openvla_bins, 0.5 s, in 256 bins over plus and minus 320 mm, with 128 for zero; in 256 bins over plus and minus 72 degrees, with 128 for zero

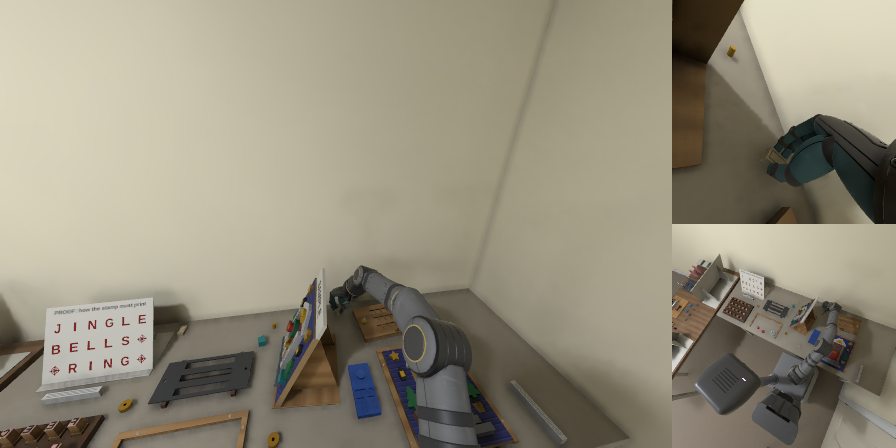R 8 310 814, 0 92 39, -71 -28 65, 13, tips 13 26 104, 20 52 105, 5 53 105. Base. Camera 643, 0 -92 -39

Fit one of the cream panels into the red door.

140 123 110 129 117 125 0 128 127 128 128 128 128 128 129 129 128 128 128
